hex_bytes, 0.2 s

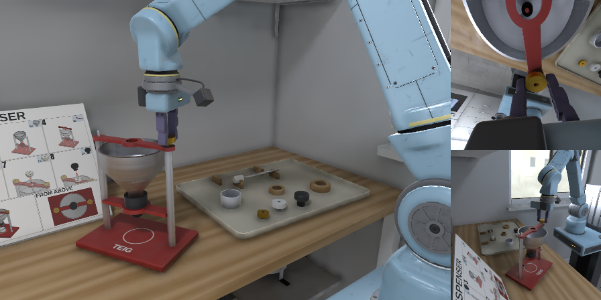R -113 186 668, -1 100 0, 33 0 94, 29. Base. Camera 441, 0 30 95, 100 -1 0

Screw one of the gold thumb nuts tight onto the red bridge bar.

84A80C8017FA804D38FF4800800800
